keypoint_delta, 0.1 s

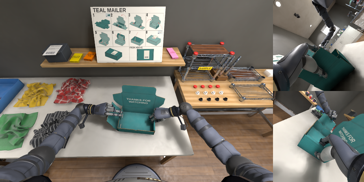R 118 694 312, -29 96 3, -96 -29 4, 6, tips 16 37 123, 23 58 124, 6 58 123, -10 44 57, -22 42 50. L -124 621 322, 84 53 8, -53 80 28, 95, tips 15 8 124, 24 -103 125, 6 -102 126, -10 -41 63, -21 -39 57. Base. Head 0 50. Camera 735, 0 77 64, 100 0 0

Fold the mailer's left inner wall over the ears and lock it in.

R502508500494498497505502497t500511496i499496499m500498499r500499499l500500500 L511500514517484469492503495t500492502i500502501m500502500r500500500l500499499 B500500500 E499499
